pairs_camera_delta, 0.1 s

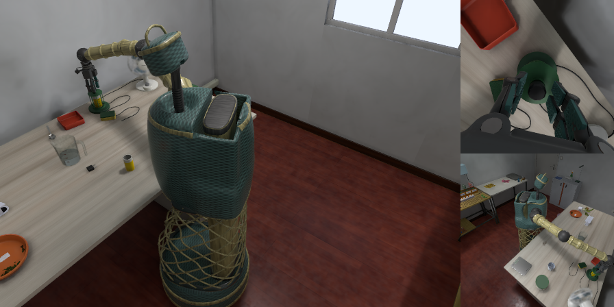R -914 -441 2330, 0 76 65, 11 -65 75, 49. Base. Camera 1350, 0 -76 -65

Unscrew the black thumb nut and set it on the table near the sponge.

position x=+0 y=+0 z=+0 rotation rx=-0.1 ry=-0.4 rz=-0.3 grip=-40 | base forward=+0 left=+0 turn_left=+0.0
